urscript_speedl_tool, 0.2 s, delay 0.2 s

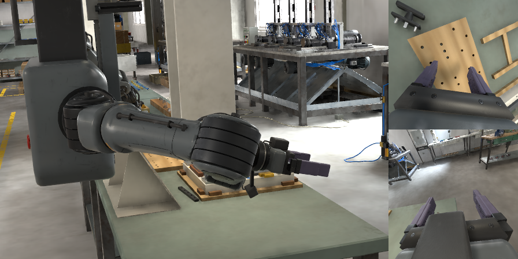R 255 362 1297, 94 26 23, 23 0 -97, 94. L -215 488 2234, 31 91 26, 92 -21 -34, 73. Base. Camera 575, -1 20 98, 100 6 0

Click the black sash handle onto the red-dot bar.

speedl(in_tool([0.000, 0.000, 0.000, 0.00, 0.00, 0.00]), a=5) # right
rq_move(0) # right
speedl(in_tool([0.122, -0.174, 0.057, 0.12, 0.40, 0.37]), a=5) # left
rq_move(58) # left
set_base([0.000, 0.000, 0.00])
